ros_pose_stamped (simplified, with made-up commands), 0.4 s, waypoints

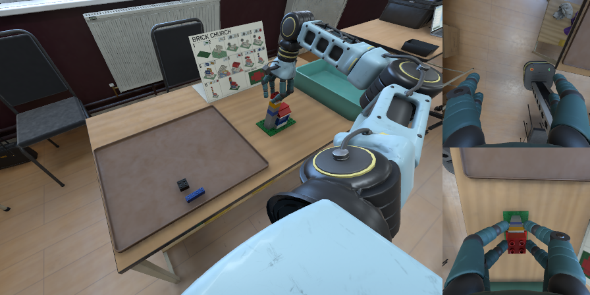R 382 -590 173, 3 7 -100, 98 -18 2, 22, tips 19 -19 131, 19 19 132, -19 21 131, -19 -20 131. L 396 340 314, 0 0 -100, 0 -100 0, 112, tips 19 66 131, 19 -66 131, -19 -66 131, -19 66 131. Head -44 50. Camera 106 -52 558, 46 -45 -77, -70 -72 0
right_pose: {position: {x: 0.3823, y: -0.5900, z: 0.1728}, orientation: {x: -0.767, y: -0.641, z: -0.034, w: 0.017}}
right_gripper: {position: 0.0220}
right_thumb: {thumb_x: 0.0186, thumb_y: -0.0190, thumb_z: 0.1312}
right_index: {index_x: 0.0186, index_y: 0.0192, index_z: 0.1316}
right_middle: {middle_x: -0.0186, middle_y: 0.0214, middle_z: 0.1313}
right_ring: {ring_x: -0.0186, ring_y: -0.0199, ring_z: 0.1309}
left_pose: {position: {x: 0.3958, y: 0.3399, z: 0.3142}, orientation: {x: 1.000, y: 0.000, z: -0.001, w: 0.001}}
left_gripper: {position: 0.1117}
left_thumb: {thumb_x: 0.0186, thumb_y: 0.0661, thumb_z: 0.1310}
left_index: {index_x: 0.0186, index_y: -0.0661, index_z: 0.1310}
left_middle: {middle_x: -0.0186, middle_y: -0.0661, middle_z: 0.1310}
left_ring: {ring_x: -0.0186, ring_y: 0.0661, ring_z: 0.1310}
head: {pan: -0.769, tilt: 0.873}

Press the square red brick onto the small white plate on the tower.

right_pose: {position: {x: 0.3828, y: -0.5906, z: 0.1624}, orientation: {x: -0.763, y: -0.645, z: -0.036, w: 0.017}}
right_gripper: {position: 0.0219}
right_thumb: {thumb_x: 0.0186, thumb_y: -0.0189, thumb_z: 0.1312}
right_index: {index_x: 0.0186, index_y: 0.0191, index_z: 0.1317}
right_middle: {middle_x: -0.0186, middle_y: -0.0084, middle_z: 0.1183}
right_ring: {ring_x: -0.0186, ring_y: 0.0074, ring_z: 0.1196}
left_pose: {position: {x: 0.3961, y: 0.3386, z: 0.3144}, orientation: {x: 1.000, y: 0.000, z: -0.001, w: 0.001}}
